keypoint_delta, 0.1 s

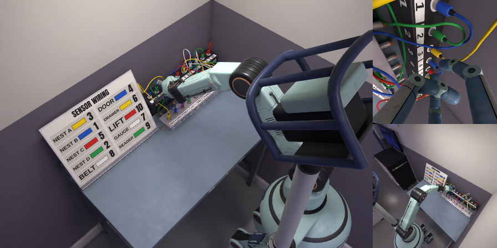R -82 1092 1034, -25 64 73, -14 -77 62, 26, tips 0 28 103, 15 8 147, -15 8 146. Base. Camera 1240, 0 80 60, 100 0 0

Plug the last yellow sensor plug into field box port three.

R521480459503504494503514491t500500500i500500500m500500500 B500500500
